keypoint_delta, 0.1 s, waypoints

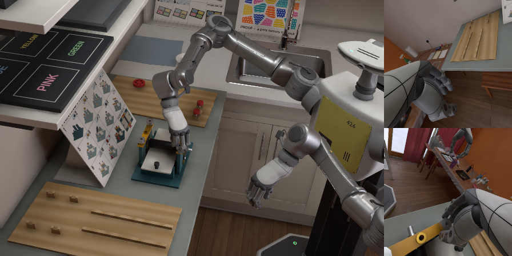R 19 1094 1349, -1 100 0, 43 0 -90, 25, tips 15 30 135, 26 72 136, 7 71 136, -11 44 71. L 272 1052 1062, 0 100 1, 84 0 54, 30, tips 15 -28 134, 25 -74 135, 7 -73 135, -11 -74 131. Base. Camera 1235, 4 60 80, 100 -6 0

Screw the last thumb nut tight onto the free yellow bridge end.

R499500499501501495505501508t501502499i500497500m500500500r500500500 L501500500504499503497499498t500500500i499499500m500501500r500500500 B499500500
